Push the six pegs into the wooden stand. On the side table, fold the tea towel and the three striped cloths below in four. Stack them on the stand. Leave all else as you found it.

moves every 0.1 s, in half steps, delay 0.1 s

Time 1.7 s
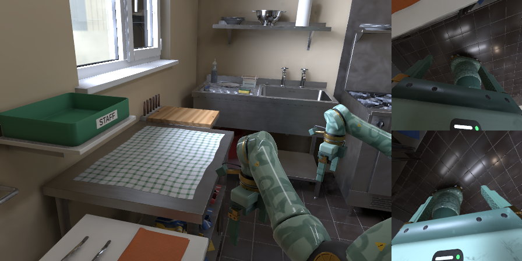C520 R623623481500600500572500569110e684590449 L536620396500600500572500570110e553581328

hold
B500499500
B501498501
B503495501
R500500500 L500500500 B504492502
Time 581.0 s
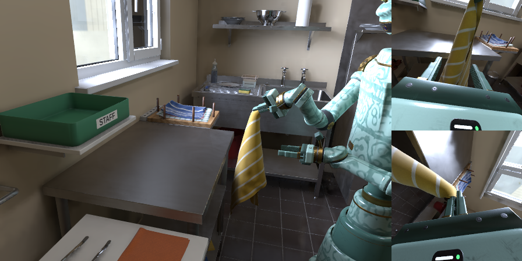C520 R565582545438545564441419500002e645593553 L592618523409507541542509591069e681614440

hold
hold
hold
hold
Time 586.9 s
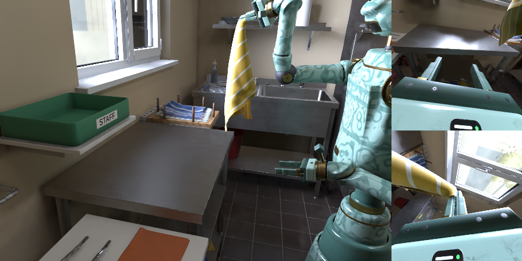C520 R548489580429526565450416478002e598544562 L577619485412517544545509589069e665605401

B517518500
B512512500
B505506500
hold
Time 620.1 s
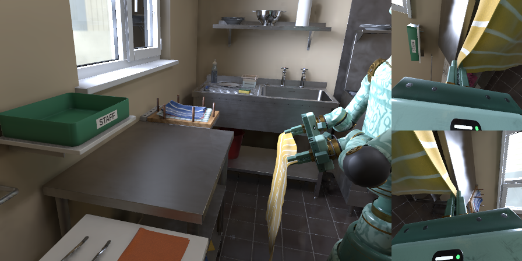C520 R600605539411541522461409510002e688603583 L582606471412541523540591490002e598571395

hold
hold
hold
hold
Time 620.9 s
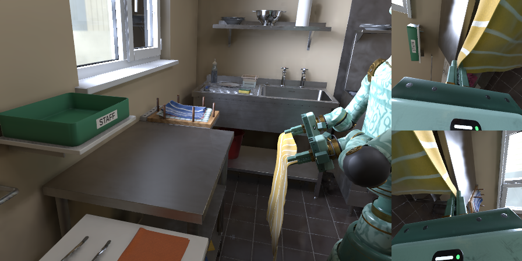C520 R600605539411541522461409510002e688603583 L582606471412541523540591490002e598571395

hold
hold
hold
hold
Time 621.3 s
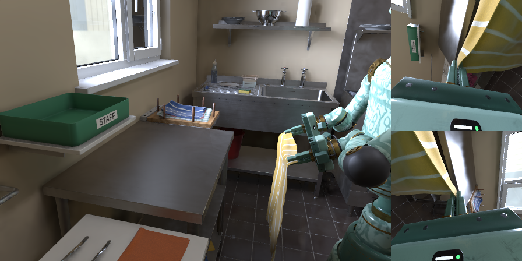C520 R600605539411541522461409510002e688603583 L582606471412541523540591490002e598571395

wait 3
B501499500
B504498500
B507497500
R499500501 B511496500
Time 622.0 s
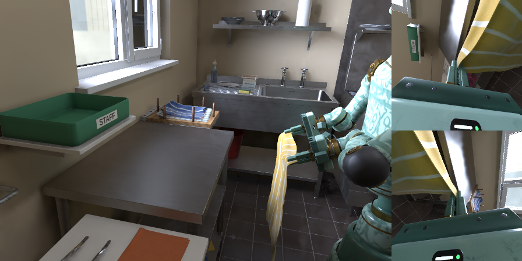C520 R599605539411541522461409510002e688603584 L582606471412541523540591490002e597571395

B514494500
B517493500
B520491500
B523490500
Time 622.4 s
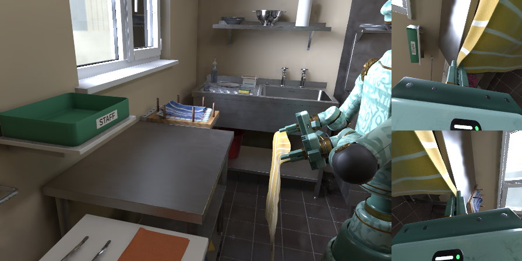C520 R594605543411541522461409510002e683603588 L577606475412541523540591490002e592571399

B526489500
B528488500
B529488500
B531487500
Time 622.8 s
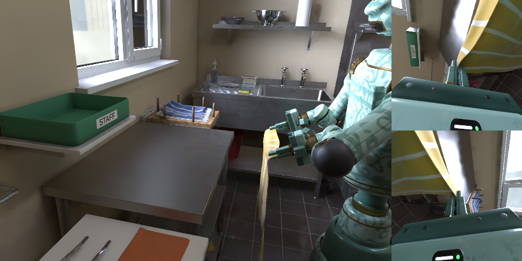C520 R584605551411541522461409510002e673603595 L567606482412541523540591490002e583571406

B532486500
B533486500
B534486500
B533486500
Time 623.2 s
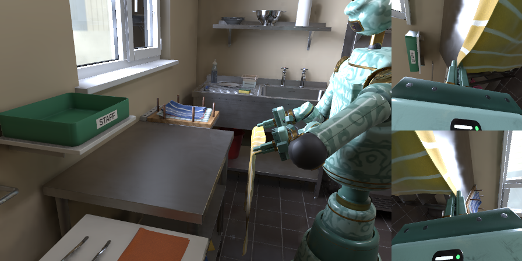C520 R574605559411541522461409510002e661603604 L557606490412541523540591490002e571571416

B532486500
B532486500
B531487500
B529488499
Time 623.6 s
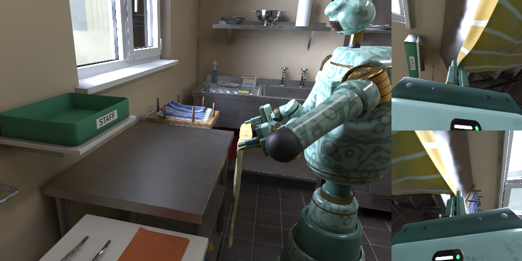C520 R560605569411541522461409510002e649603614 L543606501412541523540591490002e558571425

B527489499
B525490500
B522490500
B519491500
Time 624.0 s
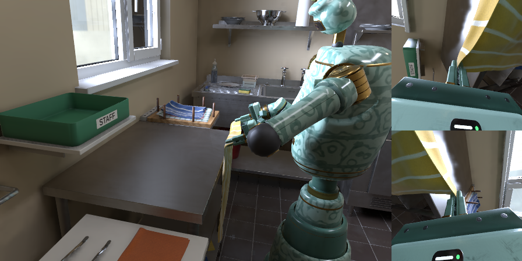C520 R550605577411541522461409510002e639603621 L532606509412541523540591490002e548571433

B517493500
B514494500
B510496500
B506498500
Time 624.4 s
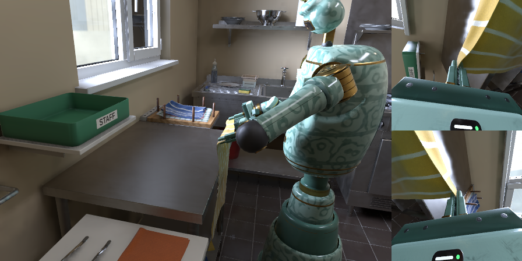C520 R543605582411541522461409510002e632603627 L526606514412541523540591490002e541571438

hold
hold
hold
hold
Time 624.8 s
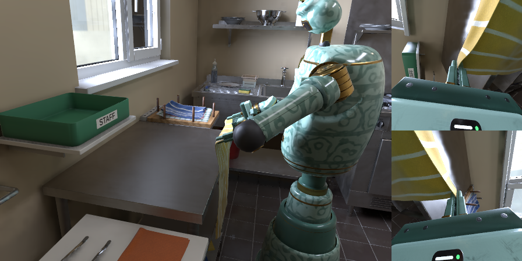C520 R542605583411541522461409510002e631603627 L524606515412541523540591490002e540571439

hold
hold
hold
hold
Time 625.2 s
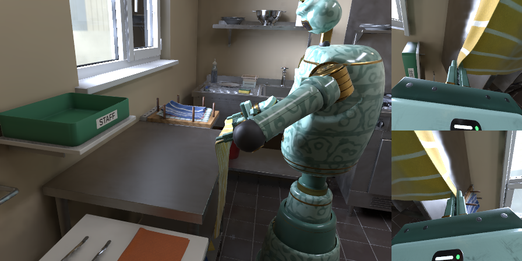C520 R542605583411541522461409510002e631603627 L524606515412541523540591490002e540571439

hold
hold
hold
hold
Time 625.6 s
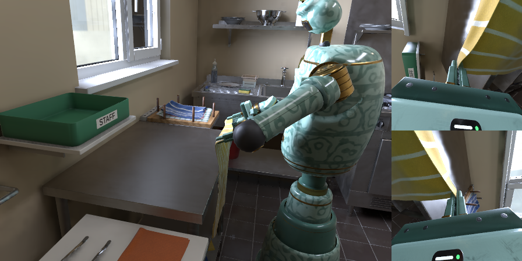C520 R542605583411541522461409510002e631603627 L524606515412541523540591490002e540571439

hold
hold
hold
R487494505 L487494502
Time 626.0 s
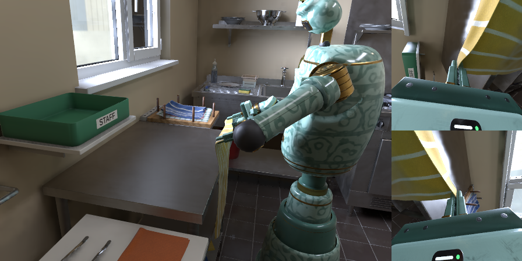C520 R542605583411541522461409510002e631603627 L524606515412541523540591490002e540571439

R473488508499500499500 L472488506499500499500
R458482512500500497500 L458484509498500496500
R448478514500500497500 L448480511
R444478515498500496500 L444478510500500497500e480450500
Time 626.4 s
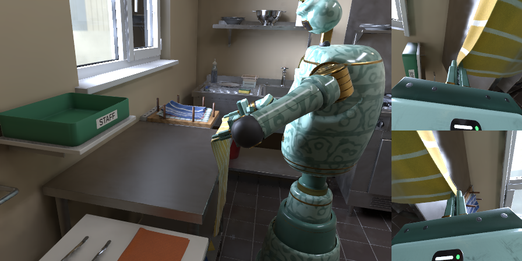C520 R536603585412541523460409511002e627603627 L519604516412542522541591489002e538567439

R444478515498500496500 L444478510500500497500e482450502
R444478515 L444480513498500496500e486456503
R442478514500500497500 L442480514498500496500e489462503
R444480515 L442480514e490466504
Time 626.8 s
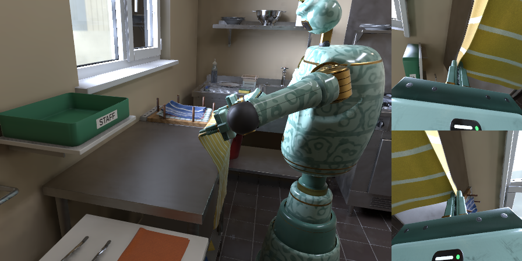C520 R524598588413544522457410511002e616601626 L506599519413544522543590489002e534557439

R442480514500500497500 L442480514500500497500e490466504
R442482514498498496500 L442482514500500497500
R442484514 L442484514500500497500
R442484514499500499500 L442486514498500496500
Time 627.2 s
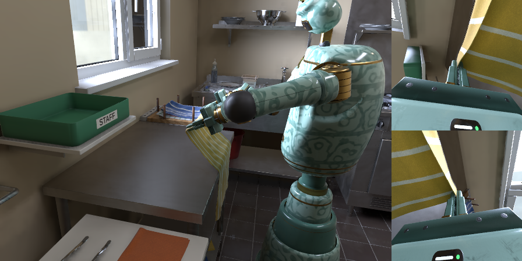C520 R511594592414547522455411511002e606598625 L493596522414546522545589489002e532550441

R442484514499500499500 L442484514
R442484514498500496500 L442486514500502497500e492476514
R442486514e458472498 L442486514500502497500e492476517
R441486515500500497500 L442486514500500497500e492482523
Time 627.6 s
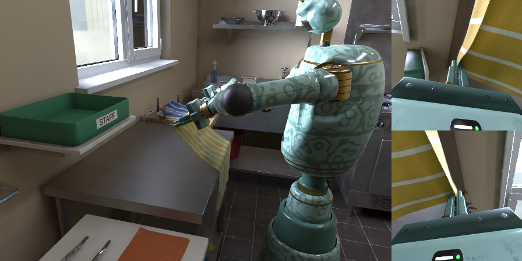C520 R498591595415549522453413512002e596593624 L480593525415548521547588488002e531546444

R441486515 L442488514500500497500
R442488514497500497500 L442488514498500496500
R442490514498500496500 L441488515498500496500
R442488514 L441490515500500497500
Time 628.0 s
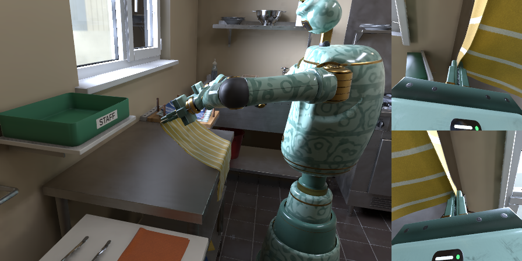C520 R486589598416550522451414512002e588587623 L469591528416550521548587487002e529542449

R441488515500500497500 L442490514500500497500
R442488514 L442488514e494486536
R442488514 L442486514
R442488514 L442486514
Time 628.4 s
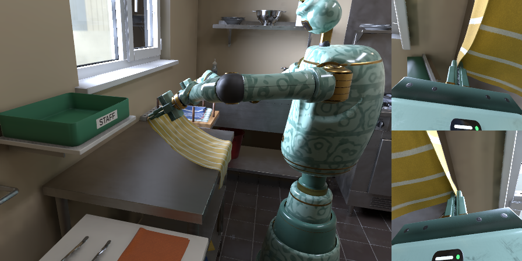C520 R471586602418553521449415513002e579580619 L454588532417552521551585487002e527540457

R442486514 L442486514
R448486514 L449488512
R455488512 L456490511500500500500
R465492508 L465492508
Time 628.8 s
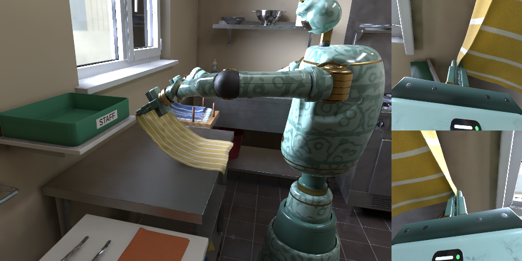C520 R459584605418553521449415513002e571571615 L441586536418553521551585487002e527540466

R476494505 L475494506
R489496503 L489498503
hold
hold
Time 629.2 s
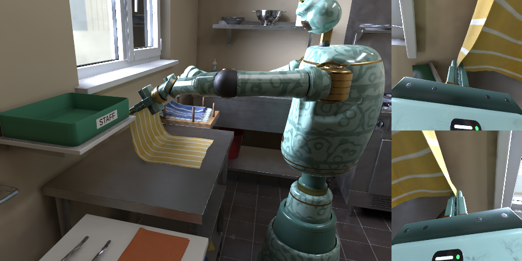C520 R453582606418553521449415513002e567567611 L435585537418553521551585487002e527540472

hold
hold
hold
hold
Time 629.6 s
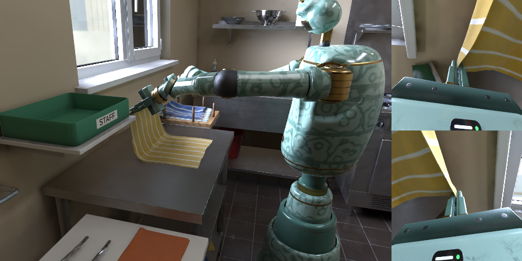C520 R453582607418553521449415513002e567567611 L435585537417553521551585487002e527540472

hold
hold
hold
hold
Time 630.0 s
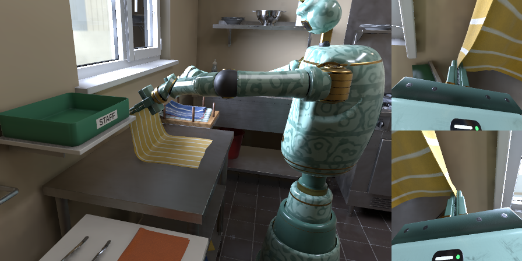C520 R453582607418553521449415513002e567567611 L435585537418553521551585487002e527541472

hold
R513492495499500499500 L514490497500500497500
R527486492498500496500 L527484492
R542480491500500494500 L541480489498500496500
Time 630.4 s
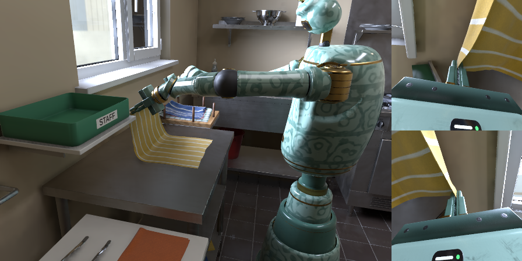C520 R454582606418553521449415513002e568567612 L436584537418553521552585487002e527540471

R552482489498500493500 L551480488498502493500e502472458
R558488486 L556488487498500493500e503474459
R558500486500500494500 L558500486498500493500e503484462
R556514487500500494500 L555516486497500494500
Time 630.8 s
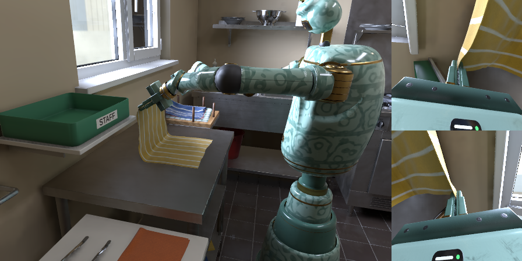C520 R464578603420556520446417514002e572572616 L446580534420556521554583486002e527535462

R553524487498500496500 L551524488498500496500
R549534489498500496500 L548534488
R546540489 L544540489500500497500
R542544491500500497500 L541544489498500496500
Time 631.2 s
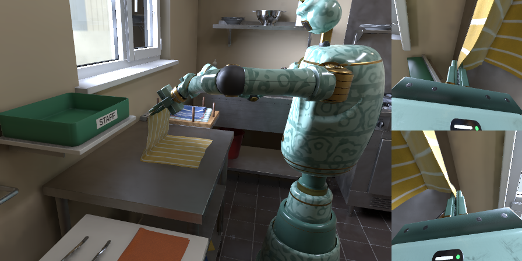C520 R475583601421558520443419514002e578579620 L457585531421558520556581486002e528536455

R539546491498500496500 L539544491
R539546491 L538544492
R539546491 L537546491500500497500
R539546491500500497500e531522511 L538546489498500496500
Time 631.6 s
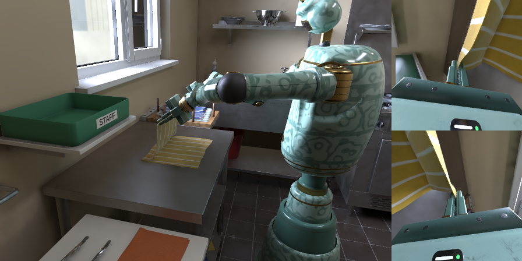C520 R484593599423560520442420515002e586586622 L466595529422560520558580485002e528541452

R539544491 L539544491
R542544491500500497500 L539542491e503516494
R542542491498500496500 L541540489499500499500
R542542491 L541540489498500496500
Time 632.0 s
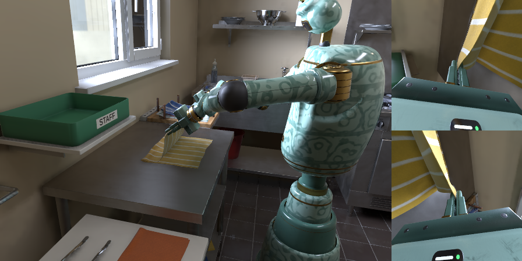C520 R493603596423561520441421515002e593591624 L474605527423561520559579485002e529545449

R544542489 L541540489
R542542491500500497500 L541542489
R542542491 L539542491499500499500
R542542491500500497500 L539542491
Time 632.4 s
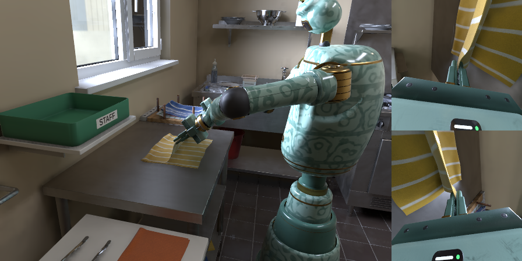C520 R502612594425563519439422515002e601595625 L483614525425563520561578484002e530551447

R542542491 L542542491498500496500
R542542491499500499500 L541540489
R541542489 L539538491
R538536489 L537536491e506522500
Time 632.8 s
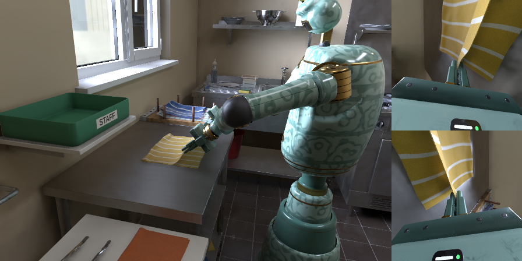C520 R511622592425564519438423515002e609599625 L492623523426564519562577484002e532557446

R532532492 L532532492
R525526494 L525524494
R518518495 L518518495
R511508497
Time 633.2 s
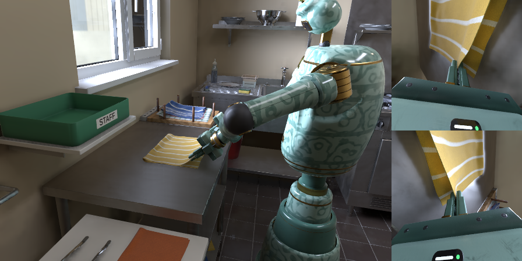C520 R518629590425564519438423516002e615602625 L498630521426564519562577484002e533562446

L503502500
hold
hold
R499498501501500499512 L500498500500500500512
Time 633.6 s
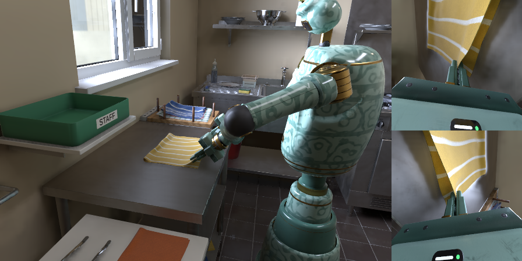C520 R519630590425564519438423516002e616602625 L500631521426564519562577484002e534562446

R499496501500500500526 L500496500500500500526
R497494500 L497494500
L497494500
R500496500
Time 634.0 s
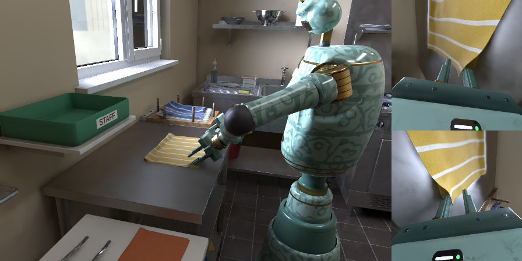C520 R519629590425564519438423516028e616602625 L499630521426564519562577484028e534562446

hold
hold
hold
R511498497 L511498497
R524496495 L525496494
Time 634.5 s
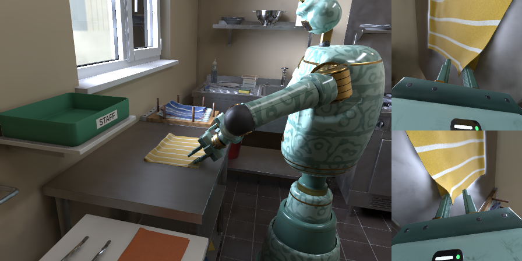C520 R519629590425564519438423516028e616602625 L499630521426564519562577484028e534562446

R537494491e520500505 L538494492
R545492491 L546494489
R548494488 L548494488
R548494488 L545494488e507510493
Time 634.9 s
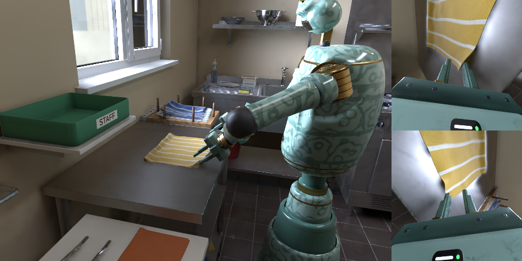C520 R526628588425564519438423516028e620602627 L506629519426564519562576484028e535564443

R537496491 L537496491
R522498494 L524496495
R511498497 L511498497
hold
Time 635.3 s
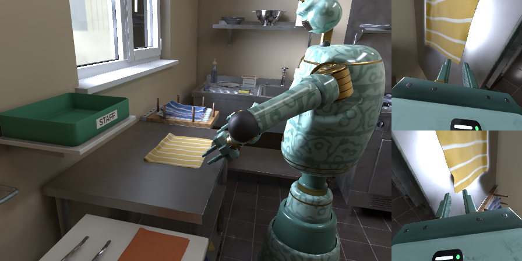C520 R534627586425564519438423516028e626603627 L514628517426564519562577484028e536565442

hold
hold
R500500500
R499498499499502499503 L500498500500500500503
R500492492494506497500 L496492499496504499500
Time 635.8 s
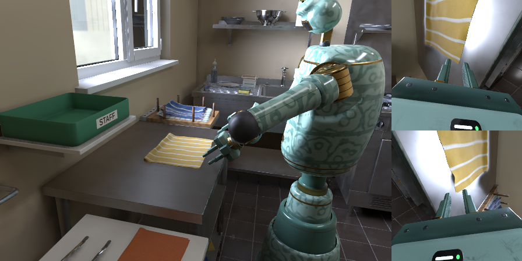C520 R534627586425564519438423516028e626603627 L515628517426564519562577484029e536566441

R498486484490510496506 L489484497490510496504
R495480476486514495500 L483474498486516495500
R492474468483518495505 L480468498481520493505
R492472465481522493500 L476466499479520493500
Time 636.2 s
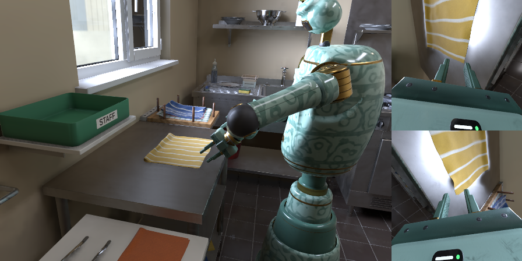C520 R533624582429568519437427528041e624606620 L512624516429568520562573472040e535560440

R492472465480522492505 L473468499480520492505
R489476465480520492500 L473470499480520492500e490446502
R489478465480520492504 L475472501480520492505e490446504
R489478462481522493500 L473476502480520492500
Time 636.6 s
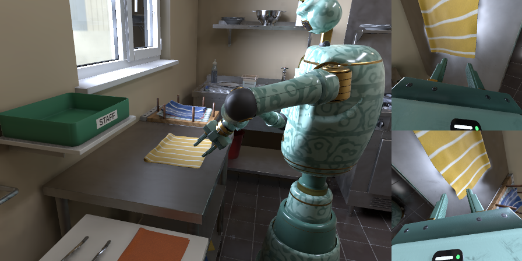C520 R531618574436575519439437548050e618612603 L506617516436575519560564452050e533549440

R489482462481522493505 L472478503480520492504
R488484461479522493500 L469480504480520492500
R489488465481520493500e477494437 L472484503481520493500
R494492478490512496500e480492481 L483492503489512497500
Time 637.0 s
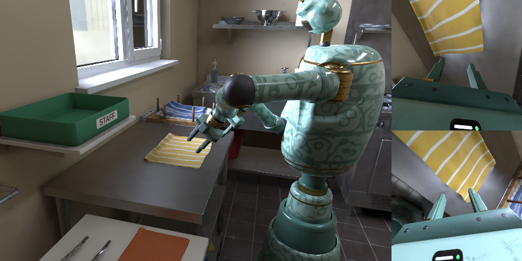C520 R529615566443581516446449567054e613613584 L499613517443581516555552434054e531540441

Re482494519 L494496503
R498498493496504499505e485496519 L496498502496504499505
R494498478487510496500 L485496505490512496500
R489496471486514495500 L477494503487514496500
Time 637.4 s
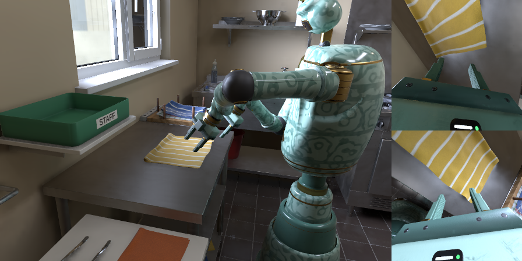C520 R528614563446583516449453572059e609612584 L497612518446583515551547428059e531537443

R494498480491508497500e483494492 L484496502491510497500
R500498494497502500503e482496527 L497498500497504497504
R498498493496506499500e483494512 L493500504496506499500
R491500475490516496500 L479500508491516497500
